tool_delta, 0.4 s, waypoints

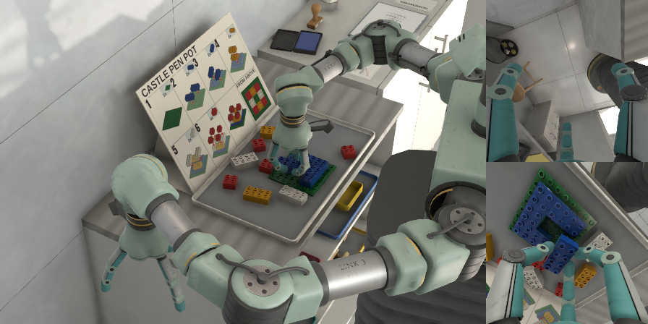R 113 1306 1498, 2 100 5, -37 6 -93, 28, tips 0 -30 147, 14 12 143, -13 12 143. L -170 1113 971, 0 100 0, 31 0 95, 142, tips 0 82 147, 71 -41 147, -71 -41 147. Base. Camera 2171, 0 65 76, 100 0 0

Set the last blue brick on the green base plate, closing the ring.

R497488505500501521485t500513495i499489497m499491499 L500499500 B500500500
